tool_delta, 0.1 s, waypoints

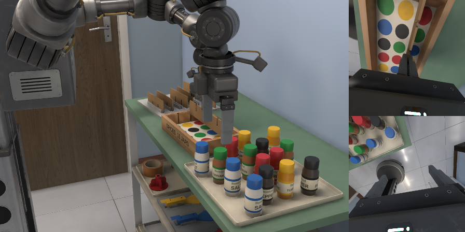R 81 323 761, 0 100 0, 23 0 -97, 110. L 104 507 1305, 0 100 0, 91 0 41, 2. Base. Camera 1375, -1 36 93, 100 2 0

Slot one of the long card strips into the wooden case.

R499500501 L500500516500500499498 B500500500
